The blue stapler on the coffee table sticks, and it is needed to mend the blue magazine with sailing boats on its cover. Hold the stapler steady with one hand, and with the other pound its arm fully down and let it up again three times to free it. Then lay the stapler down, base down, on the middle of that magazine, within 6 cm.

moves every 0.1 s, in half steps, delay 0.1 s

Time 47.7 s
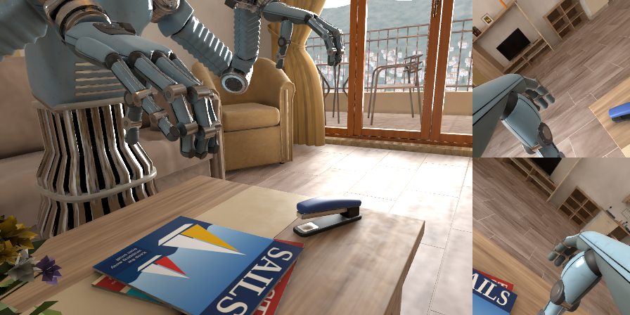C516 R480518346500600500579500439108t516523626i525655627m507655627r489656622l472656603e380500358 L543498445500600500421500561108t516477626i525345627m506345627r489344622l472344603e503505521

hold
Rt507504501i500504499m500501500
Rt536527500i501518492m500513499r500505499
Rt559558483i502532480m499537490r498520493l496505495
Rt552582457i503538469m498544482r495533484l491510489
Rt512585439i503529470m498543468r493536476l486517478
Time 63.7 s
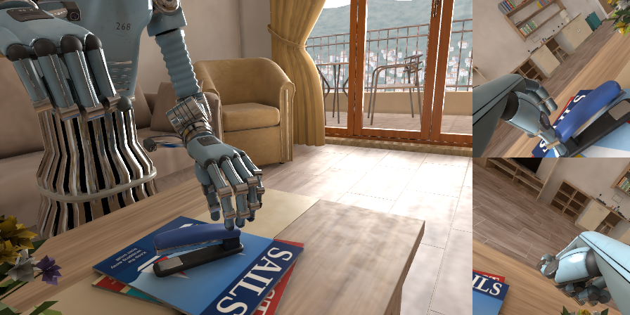C516 R464513340510599510573499432000t543603599i517570562m505562569r490558562l478558557e362498364 L494556374511597478458524587068t516453628i525368628m507368628r489368623l473366607e471528493

L498428532
L500434543
L499444552
Rt499501499 L498456557
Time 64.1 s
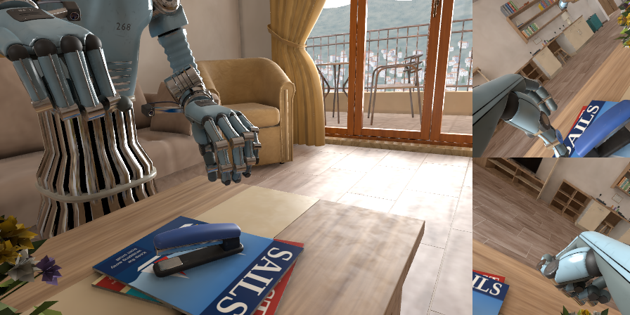C516 R464513340510599510573499432000t543603599i517570562m505562569r490558562l478558557e362498364 L494538383511597478458524587068t516453628i525368627m507368628r489368623l472365607e476526499

L499472545
hold
hold
L500500500
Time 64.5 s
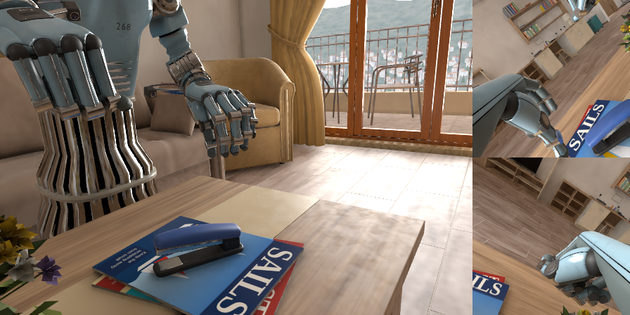C516 R464513340510599510573499432000t542603599i517570562m505562569r490558562l478558557e362498364 L493533390511597478458524587068t516453628i525368627m507368628r489368623l472365607e476526504

hold
hold
Rt500500499i499500500
hold
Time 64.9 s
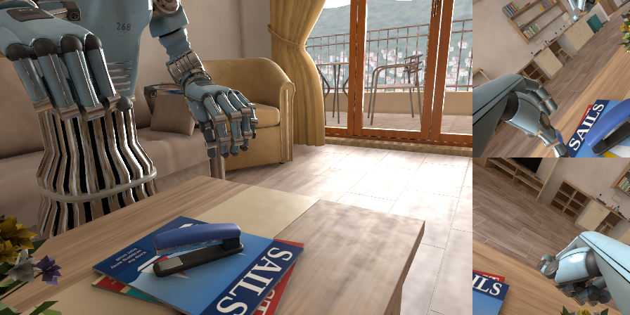C516 R464513340510599510573499432000t542603599i517570562m505562569r490558562l478558557e362498364 L493533390511597478458524588068t516453628i525368627m507368628r489368623l472365607e476526504

hold
Rt500500501
Rt500501500
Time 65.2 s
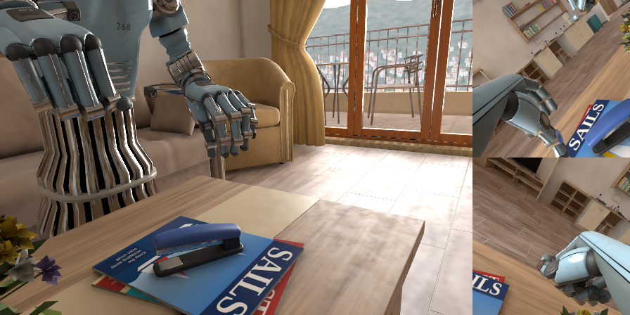C516 R464513340510599510573499432000t543603599i517570561m505562569r490558562l478558557e362498364 L493533390511597478458524588068t516453628i525368627m507368628r489368623l472365607e476526504

Rt500501500i500501499
Ri500499500
hold
hold
hold
hold
hold
hold
Rm499500500
hold
Rt499501499
hold
hold
hold
hold
hold
hold
Rm501500499
hold
hold
hold
hold
hold
hold
hold
hold
hold
hold
hold
hold
hold
hold
hold
hold
hold
hold
hold
hold
hold
hold
hold
hold
Ri499500499
hold
hold
hold
hold
Ri500499500
hold
hold
hold
hold
hold
hold
hold
hold
hold
hold
hold
hold
hold
hold
hold
hold
hold
hold
hold
Rm500501500
Ri500500499
hold
hold
hold
Ri500499500
hold
hold
Rm499500500
hold
hold
hold
hold
hold
hold
hold
hold
hold
hold
hold
Rm501500500
hold
hold
Rm501500500
hold
hold
hold
Rt500501499i501500500
hold
Rt500501498
hold
hold
Rt499500499
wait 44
done
